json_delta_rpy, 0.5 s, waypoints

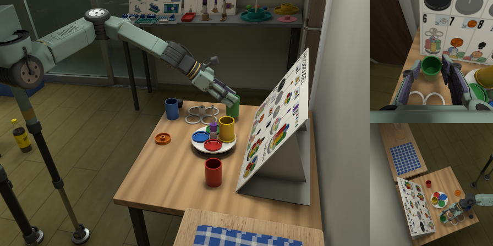R 891 99 99, 78 -6 -63, -8 -100 0, 47. Camera 822 -896 662, -8 83 -56, 100 5 -7

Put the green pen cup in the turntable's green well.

{"arm": {"position": {"x": -28.4, "y": -47.3, "z": 46.1}, "rotation": {"roll": 0.3, "pitch": -0.1, "yaw": -21.5}, "grip": 0.31}}
